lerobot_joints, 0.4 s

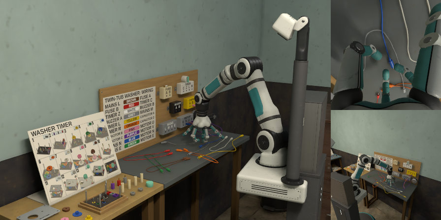R joints 32 22 103 -4 52 -130, 510 -291 34, 2 -7 -100, -18 98 -7, 40, tips 0 -28 133, 113 -37 129, 16 23 133, -16 22 133, -111 -36 131. Torso joints 528. Base. Camera -268 1811 721, 42 -88 -22, -90 -43 0
{"j1.pos": 31.6, "j2.pos": 22.3, "j3.pos": 103.1, "j4.pos": -3.7, "j5.pos": 51.7, "j6.pos": -129.6, "grip.pos": 25, "thumb_x.pos": 0.0, "thumb_y.pos": -27.9, "thumb_z.pos": 132.6, "index_x.pos": 113.2, "index_y.pos": -37.1, "index_z.pos": 128.8, "middle_x.pos": 16.4, "middle_y.pos": 22.7, "middle_z.pos": 132.9, "ring_x.pos": -16.3, "ring_y.pos": 22.4, "ring_z.pos": 132.6, "little_x.pos": -111.3, "little_y.pos": -35.9, "little_z.pos": 130.7, "t1.pos": 528.3, "forward.pos": 0.0, "left.pos": 0.0, "turn_left.pos": 0.0}

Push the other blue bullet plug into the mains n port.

{"j1.pos": 31.3, "j2.pos": 24.8, "j3.pos": 104.5, "j4.pos": -4.4, "j5.pos": 47.6, "j6.pos": -128.1, "grip.pos": 25, "thumb_x.pos": 0.0, "thumb_y.pos": -28.1, "thumb_z.pos": 132.5, "index_x.pos": 113.2, "index_y.pos": -37.1, "index_z.pos": 128.9, "middle_x.pos": 16.6, "middle_y.pos": 22.6, "middle_z.pos": 132.9, "ring_x.pos": -16.3, "ring_y.pos": 22.3, "ring_z.pos": 132.7, "little_x.pos": -112.9, "little_y.pos": -36.3, "little_z.pos": 128.9, "t1.pos": 528.4, "forward.pos": 0.1, "left.pos": -0.1, "turn_left.pos": 0.0}
